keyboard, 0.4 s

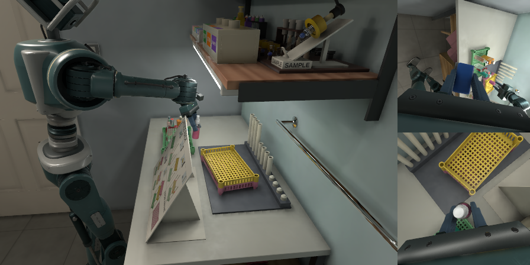R -7 502 1090, 36 91 -19, -36 -5 -93, 31. L -450 405 1377, 57 82 -8, 81 -58 -12, 35. Base. Camera 670, 0 44 90, 100 0 0

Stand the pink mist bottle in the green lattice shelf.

R> a89 f12 w14 i2 q14 j1 x3 L> x35
